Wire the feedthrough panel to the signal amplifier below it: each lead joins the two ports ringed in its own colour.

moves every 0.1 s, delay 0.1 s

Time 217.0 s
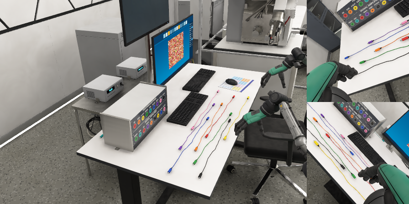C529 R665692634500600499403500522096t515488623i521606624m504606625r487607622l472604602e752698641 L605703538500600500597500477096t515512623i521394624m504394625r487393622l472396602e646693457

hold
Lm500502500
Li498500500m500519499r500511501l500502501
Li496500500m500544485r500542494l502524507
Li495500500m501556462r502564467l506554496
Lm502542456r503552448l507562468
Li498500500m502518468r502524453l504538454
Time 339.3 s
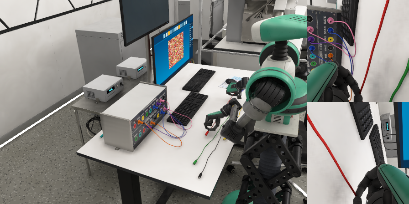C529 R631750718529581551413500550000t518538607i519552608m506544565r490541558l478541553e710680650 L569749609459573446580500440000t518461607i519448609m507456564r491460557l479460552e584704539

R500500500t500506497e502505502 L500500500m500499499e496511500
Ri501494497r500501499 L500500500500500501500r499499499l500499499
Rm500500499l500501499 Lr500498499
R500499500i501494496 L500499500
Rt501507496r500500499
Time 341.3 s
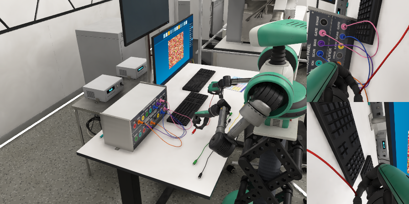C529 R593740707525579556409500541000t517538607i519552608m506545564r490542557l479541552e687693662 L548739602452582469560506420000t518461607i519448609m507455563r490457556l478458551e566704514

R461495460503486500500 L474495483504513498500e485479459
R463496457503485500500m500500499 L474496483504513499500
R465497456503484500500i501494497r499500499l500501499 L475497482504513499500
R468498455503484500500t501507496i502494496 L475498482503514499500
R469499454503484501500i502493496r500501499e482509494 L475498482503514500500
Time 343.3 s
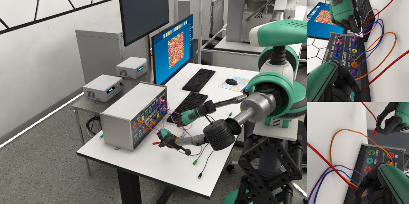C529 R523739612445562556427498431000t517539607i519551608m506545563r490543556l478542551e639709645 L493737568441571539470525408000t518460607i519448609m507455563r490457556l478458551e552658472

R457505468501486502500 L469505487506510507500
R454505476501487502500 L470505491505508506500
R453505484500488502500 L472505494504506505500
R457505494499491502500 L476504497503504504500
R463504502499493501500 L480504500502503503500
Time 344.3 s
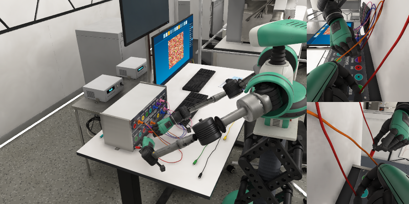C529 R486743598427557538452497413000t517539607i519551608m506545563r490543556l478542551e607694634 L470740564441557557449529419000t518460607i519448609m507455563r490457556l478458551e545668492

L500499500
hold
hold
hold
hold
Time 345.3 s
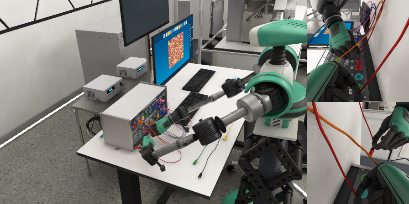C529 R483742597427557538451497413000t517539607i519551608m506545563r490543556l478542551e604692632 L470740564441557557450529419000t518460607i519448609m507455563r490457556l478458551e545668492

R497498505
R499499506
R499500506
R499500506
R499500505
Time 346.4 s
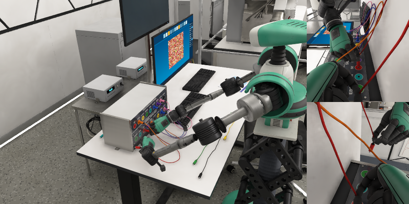C529 R481742600427557538452496413000t517539607i519551608m506545563r490543556l478542551e602689632 L470740564441557557450529419000t518460607i519448609m507455563r490457556l478458551e545668492

R495501501t506529476i507474475m500500501
R494500503m500500499r500501499l500500499
R493499505e493491499
R493499506m500500499e492490499
R492500508t505528477e493490498
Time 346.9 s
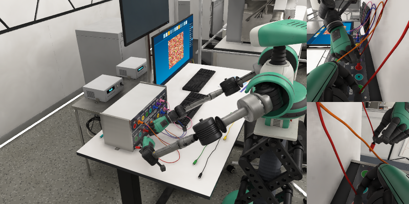C529 R480742600427557538452496412000t518540606i519551607m506545563r490543556l478541551e601688631 L470740564441557557450529419000t518460607i519448609m507455563r490457556l478458551e545668492

R491501509l501501500e492490496
R490502510e492490496
R490502509
R489500511
R488499512i507474477
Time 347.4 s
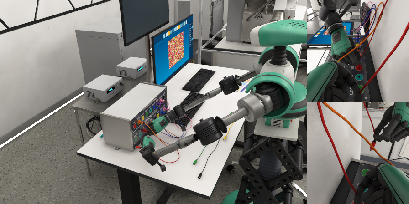C529 R479743601427557538452496412000t518541605i519552606m506545563r490543556l478542551e599685630 L470740564441557557450529419000t518460607i519448609m507455563r490457556l478458551e545668492

R486499513t505527479
R497502501500500499500i506473479
R496504502t504527481i506474480
hold
R494501505500500500500t505527479i507473478
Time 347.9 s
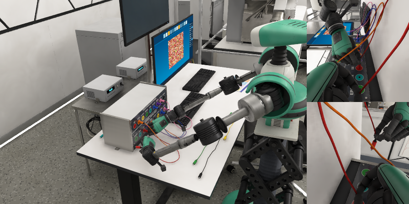C529 R479743600427558537452496412000t518541604i519552606m506545563r490543556l478542551e598685629 L470740564441557557450529419000t518460607i519448609m507455563r490457556l478458551e545668492

R494500506
hold
R495501505
R499501501
R502501498
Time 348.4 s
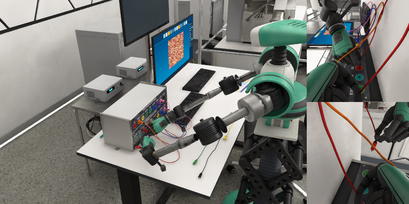C529 R479743600427557537452496412000t518541604i519552606m506545563r490543556l478542551e598685629 L470740564440557557450529419000t518460607i519448609m507455563r490457556l478458551e545668492

R505501496t505527478i507473477
R506501495t505527477i507473476e503503505
Ri507473475
R503500495t505527475
R503501495
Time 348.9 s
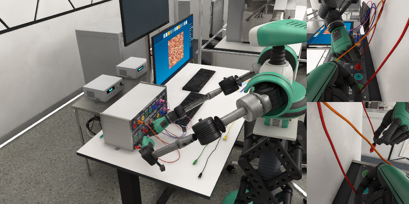C529 R480743600427558537452496412000t518543606i519553608m506545563r490543556l478542551e600686632 L470740565441557557450529419000t518460607i519448609m507455563r490457556l478458551e545668492

hold
R501499499500500500500
Rt506527475
hold
hold
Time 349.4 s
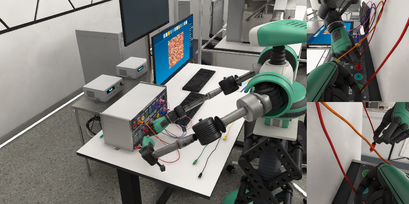C529 R480743600427558538452496413000t518543606i519553608m506545563r490543556l478542551e600686632 L470740564441557557450529419000t518460607i519448609m507455563r490457556l478458551e545668492

hold
R501499500i507472474
hold
hold
hold
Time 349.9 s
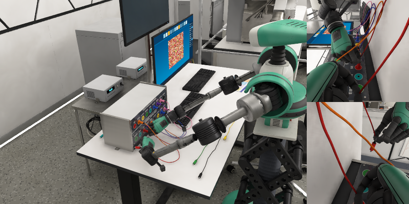C529 R480743600427558538452496412000t518543606i519553608m506545563r490543556l478542551e600686632 L470740564441557557450529419000t518460607i519448609m507455563r490457556l478458551e545668492

R500499500
hold
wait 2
R503501496t505526476 L501499500
R505502492t504520483i505478481m500500502r500499501l500499501 L503499499
R505502493t501505494i501494494m500499506r500498505l501497503 L508499496
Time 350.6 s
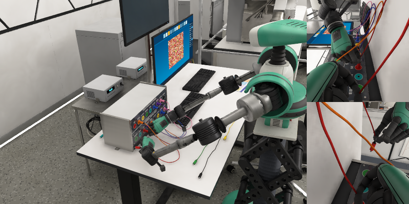C529 R480743600427558538452496412000t518543606i519553608m506545563r490543556l478542551e600686632 L470740564441557557450529419000t518460607i519448609m507455563r490457556l478458551e545668492

R506501493t500491499i499508499m500500507r500499506l501498507 L513498493500500501500
R510500492t500488500i499512499m500499509r500499504l500499505 L520496490499499501500
R516499489t501487501i499512500r500500502l500499503 L526495488499499502500
R523498490498499501500t500493501i499506501r500500502l500500502 L532492486499499502500
R530497487496499502500t500499500r500500502 L536490486498499502500
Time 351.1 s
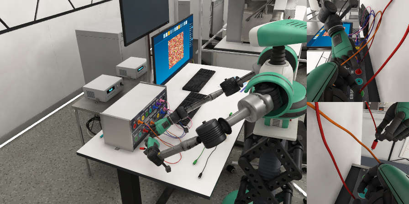C529 R484743597427558537452496412006t517531606i518563607m506543573r490541562l478539557e603690633 L478739560439557556450527418000t518460607i519448609m507455563r490457556l478458551e548664481

R537495485494499503500i500499501r500500502l500500502 L538484488498499503500
R542491482492498504500i500499500r500500502 L538479492498500503500
R545486483491498505500 L532471498498499503500
R545480486491498505500r500499501 L523464506498499503500
R539472493491498504500r500499501 L512461514498499503500
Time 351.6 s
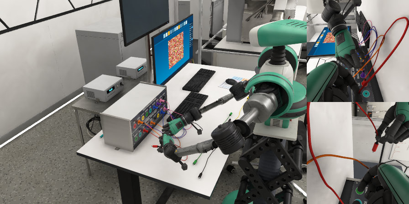C529 R503739588423557529455483412008t518530606i518564608m506543574r490541565l478539559e621703641 L496730554435555552451521415000t518460607i519448609m507455563r490457556l478458551e560656462

R530464501492497503500 L501462521498499503500
R518458510494497502500 L488472527498499502500
R506457519495498502500 L478483531498499502500
R490466528497498501500 L471496530498499503500e473498526
R478478534498497500500 L468505527498499503500e473503530
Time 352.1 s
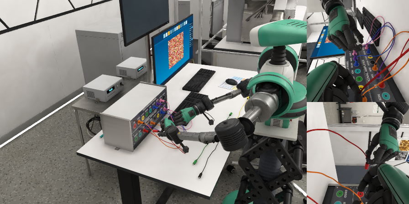C529 R516720590419555518460470414008t517531606i518564608m506543574r490540566l478539559e632702653 L495714565431554548452515414000t518460607i519448609m507455563r490457556l478458551e559651463

R470494534 L469509523498499502500
R468505530500498500500 L473510519499499502500
R471511523501498499500 L478509515499499502500
R475509518 L481508511
R480508513501499500500 L485506508
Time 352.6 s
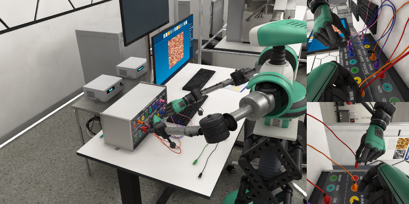C529 R503718606418556514463469412008t517531606i518564608m506543574r490540566l478539559e622687663 L480718577428552546453511413000t518460607i519448609m507455563r490457556l478458551e548654477

R486507509501500500500 L490505505
R492503505 L495502502
hold
hold
hold
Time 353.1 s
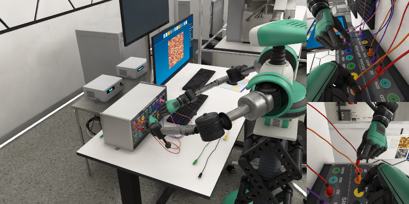C529 R496721610419556515463470412008t517531606i518564608m506543574r490540566l478539559e617682662 L475720580428552545453511412000t518460607i519448609m507455563r490457556l478458551e546656482

hold
hold
L500500500
hold
L500500500
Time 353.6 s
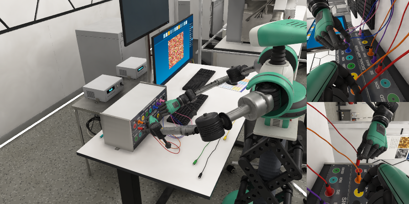C529 R496721610419556515463470412008t517531606i518564608m506543574r490540566l478539559e617683662 L475720580428552545453511412000t518460607i519448609m507455563r490457556l478458551e546656482

hold
hold
hold
L500497499
L500495499
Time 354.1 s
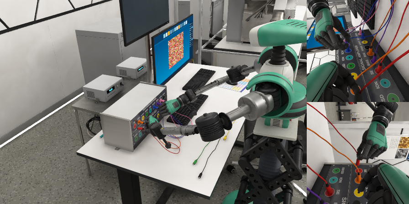C529 R496721610419556515463470412008t517531606i518564608m506543574r490540566l478539559e617683662 L475720580428552545453511412000t518460607i519448609m507455563r490457556l478458551e546656482

L500495499
L500496500
L500497500
hold
hold
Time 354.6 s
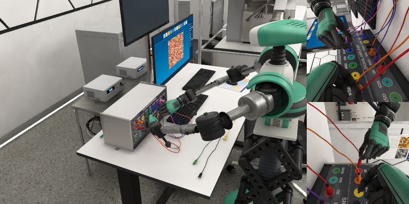C529 R496721610419556515463470412008t517531606i518564608m506543574r490540566l478539559e617683662 L475718579428552545453511412000t518460607i519448609m507455563r490457556l478458551e546655481

hold
L498500504
L497500507
L496499509
L495499508
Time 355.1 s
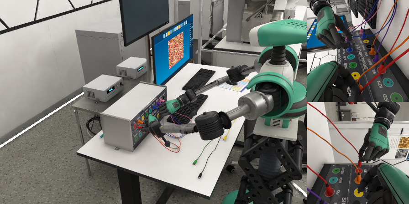C529 R496721610419556515463470412008t517531606i518564608m506543574r490540566l478539559e617683662 L474718581428552545453511412000t518460607i519448609m507455563r490457556l478458551e545655483

L495499504
L494500499
L495500498
L495500498
L495499498
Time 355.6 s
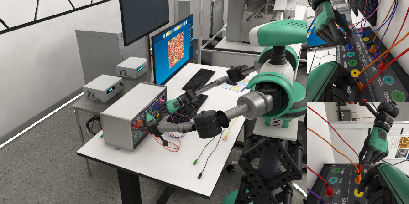C529 R496721610419556515463470412008t517531606i518564608m506543574r490540566l478539559e617683662 L471718582428552545453511412000t518460607i519448609m507455563r490457556l478458551e544655486

L495499498
R500500500 L496500498
hold
hold
hold
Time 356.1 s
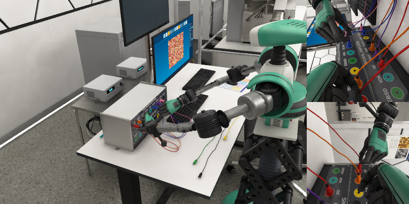C529 R496721610419556515463470412008t517531606i518564608m506543574r490540566l478539559e617683662 L470718581428552545453511412000t518460607i519449608m507455563r490457556l478458551e544655486

L499501502t502483489i503515489m500500501r500500501l500500501
L499503504t504475481i506523480m500500502
L499504505t505470475i507526474m500500501
L498505505t505471475
L497504505m500500499r499500499
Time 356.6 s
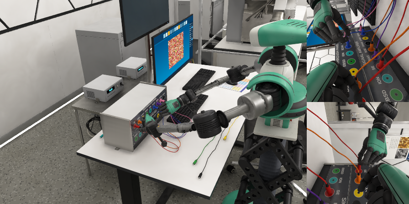C529 R496721610418556515463470412008t517531606i518564608m506543574r490540566l478539559e617683662 L470719582428552545453511412000t518459606i519449608m507455564r490457557l478458552e544656487

L495502504l500500499
L492499504
L491499504
L490499504
L490500504
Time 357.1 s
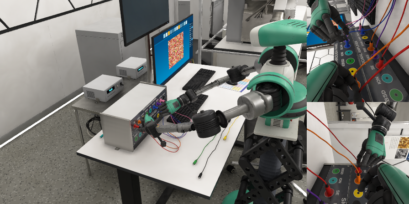C529 R497721609418556515464470412008t517531606i518564608m506543574r490540566l478539559e617683662 L469720584428552545453511413000t518458606i519448607m507455563r489457556l478458551e543657489

L489499504i507527476
L487499505t505473477r500499500
L485499506499499501500
L484499507
L482499508
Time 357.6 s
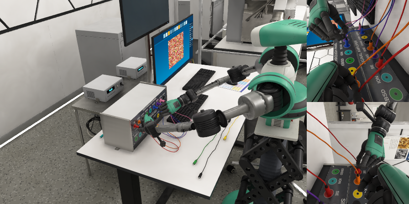C529 R497720609418556515464470412008t517531606i518564608m506543574r490540566l478539559e617683662 L468720584428552545453510413000t518458605i519448606m507455563r490457556l478458551e543657490

L480499508i507527478
L496503502500500500500t504474479
Lt504474480
Lt505474478
hold
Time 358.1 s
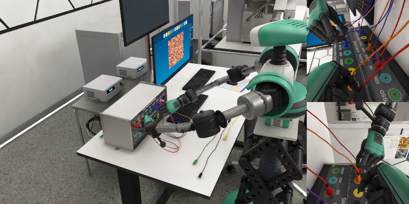C529 R496721610418556515463470412008t517531606i518564608m506543574r490540566l478539559e617683662 L469721584428552545452510413000t518457605i519447606m507455563r490457556l478458551e543657490

hold
hold
L499501501
L504501499
L505501499i507528477
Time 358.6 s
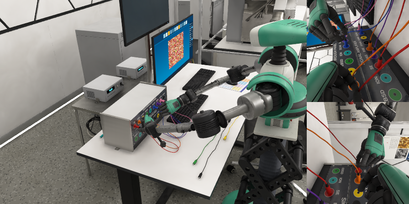C529 R496721610418556515463470412008t517531606i518564608m506543574r490540566l478539559e617683662 L469721584428552545453510413000t518457605i519447607m507455563r490457556l478458551e543657489

Li507528476
L503501500t505474476
hold
L501499500500500500500
hold
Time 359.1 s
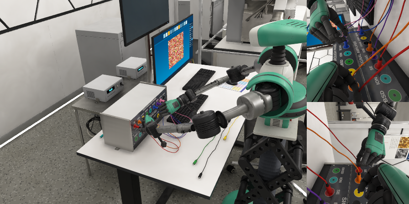C529 R496721610419556515463470412008t517531606i518564608m506543574r490540566l478539559e617683662 L469721583427552545453510412000t518457606i519447607m507455563r490457556l478458551e543657488

hold
hold
L501499500
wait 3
R502499500
R510497500 L503501499t504477480i506524479m500500501r500501501l501500501
R521495501500501500500 L504502498t502490492i503511491m500502503r500502503l501502503
R531497506500506499500 L504501498500500499500t500506500i499495499m500500506r500501505l501503505
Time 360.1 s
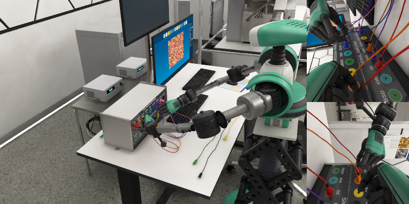C529 R498721610419556515463470412008t517531606i518564608m506543574r490540566l478539559e618683663 L469720583428552545453510412000t518457606i519447607m507455563r490457556l478458551e543657488

R537500514501511497500 L505500498t500512502i499489500m499501509r500502508l501502507
R540503521501516496500 L509499496t500514502i498488500
R538504525502518497500 L513497493t500510501i499492501m500500505
R535507525501519496500 L521496490499496500500t500503499i500498500r500500502l500500502
R532507525501519496500 L527497488499491499500t500499499i500501500
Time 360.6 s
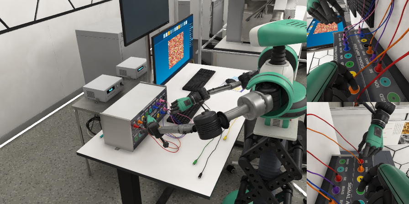C529 R516721618426560531445473421008t517531606i518564608m506543574r490540566l478539559e638696663 L473720582428553545453510412009t517471608i518436608m506457573r490460565l479461559e545657485

R531506523501520496500 L531498487499487498500
R531506522500520496500 L533500487498484498500
R530506519500520496500 L533501488497483498500
R529506518500519496500 L530503488497483498500
R528506517499519496500 L527504490498482498500
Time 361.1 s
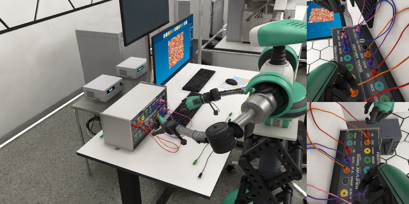C529 R533725631446565554420478445008t517531606i518564608m506543574r490540566l478539559e654704658 L489720574421557525475508404008t518470607i518436608m507456574r490460566l478461560e555662470

R529506516499519496500 L526505491499482497500
R529505515499519496500 L525506492499482497500
R529505514498520496500 L524507492499482498500
R529505513498520496500e509506490 L525508493499482498500
R529505513498519496500 L524507493499482497500
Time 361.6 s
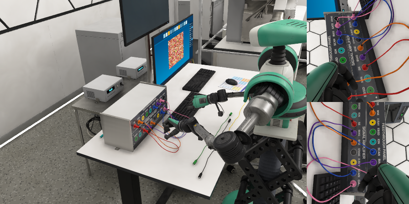C529 R550727640471569566405484475008t517531606i518564608m506543574r490540566l478539559e662708652 L502723568421561498507506400008t518470607i518436608m507456574r490460566l478461560e562670466

R529504512498519496500 L524507493500482497500
R530504512497519497500 L524507493500482497500
R531504511497519497500 L524507492500482497500
R531505511497519497500 L523506492499482497500
R532505511497519497500 L524506492500482497500e500516513
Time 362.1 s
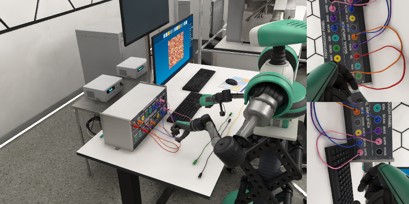C529 R567730647498574568401489509008t517531606i518564608m506543574r490540566l478539559e668710647 L515727563429565474539505408008t518470607i518436608m507456574r490460566l478461560e563678469

R533505511496519498500 L524506492500482497500
R534505511496519498500 L525506492500482497500
R535506511496519498500 L526507492500482497500
R537507512496519498500 L527507491501482497500
R539508512496519498500 L527508491501482497500
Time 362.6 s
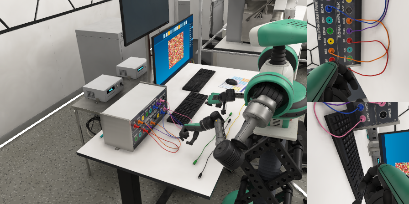C529 R586733653523578558410494543008t517531606i518564608m506543574r490540566l478539559e676711642 L528731557445569454566503425008t518470607i518436608m507456574r490460566l478461560e565687476

R540512512497519499500 L527512490501482497500
R540515511497517499500 L527516491501483497500
R536519509497512499500 L522520492501485498500
R529520506498507499500 L516523494501487499500e509513510
R520520503500503500500e518490502 L510522497501492499500e506509507
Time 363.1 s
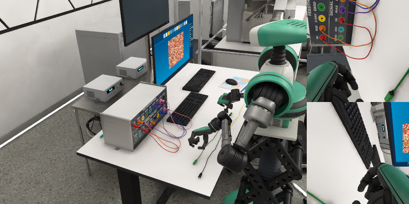C529 R607740658540581543426500568008t517531606i518564608m506543574r490540566l478539559e689707638 L542738552464573442586500448008t518470607i518436608m507456574r490460566l478461560e571697482

R511517501 L505518499
R505510500 L501511500
hold
hold
hold
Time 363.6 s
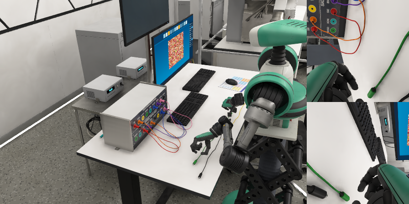C529 R613746658541581542428500570008t517531606i518564608m506543574r490540566l478539559e694704638 L545746551469574440589500455008t518470607i518436608m507456574r490460566l478461560e573700484

hold
hold
L500499500
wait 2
R500500500
hold
R500501500 L499500501
R499506500500502500500 L499505502499502500500
R497512500500504500500 L498512503499504500500
R497517501500506499500 L498517503499505500500
